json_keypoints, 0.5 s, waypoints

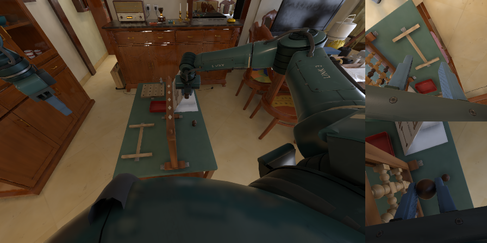R 593 -274 271, 39 -17 -91, -40 -92 0, 29. L 539 207 382, 6 -11 -99, 88 48 0, 44. Base. Head -24 48. Camera 101 -32 650, 61 -27 -74, -40 -91 0
{"right": {"points": [546.5, -253.3, 379.9, 602.8, -251.4, 271.2, 583.0, -296.4, 271.3]}, "left": {"points": [531.7, 220.8, 501.4, 566.9, 222.6, 382.3, 510.9, 192.2, 382.4]}, "base": [0.0, 0.0, 0.000], "head": [-0.416, 0.836]}

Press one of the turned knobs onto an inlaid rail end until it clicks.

{"right": {"points": [620.7, -234.1, 464.9, 674.8, -228.3, 356.5, 667.3, -262.4, 356.6]}, "left": {"points": [532.3, 221.4, 501.1, 567.2, 223.0, 382.0, 511.1, 192.6, 382.2]}, "base": [0.0, 0.2, 0.000], "head": [-0.414, 0.836]}
